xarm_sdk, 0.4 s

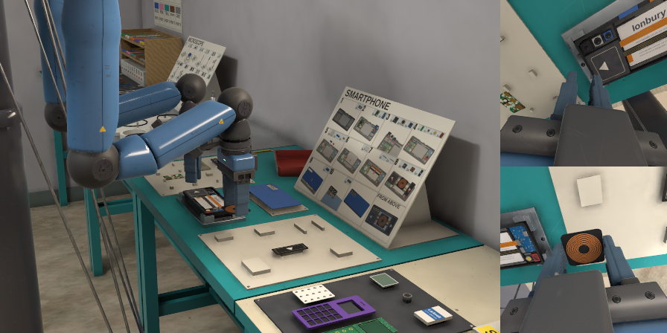R 350 -171 68, 0 0 -100, 0 -100 0, 51. L 343 89 56, -1 0 -100, -64 -77 1, 20. Base. Camera -170 -1396 585, 39 87 -31, 91 -41 0
right.set_servo_cartesian([349.7, -171.3, 68.3, -179.9, -0.1, 0.3])
right.set_gripper_position(466)
left.set_servo_cartesian([343.4, 88.7, 56.2, 179.6, 0.1, -39.5])
left.set_gripper_position(184)
base.move(0.0, 0.0, 0.0)

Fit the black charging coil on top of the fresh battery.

right.set_servo_cartesian([349.8, -171.5, 67.9, -179.9, -0.1, 0.3])
right.set_gripper_position(451)
left.set_servo_cartesian([346.8, 124.7, 58.8, 179.8, 0.2, -67.3])
base.move(0.2, 0.1, 0.0)
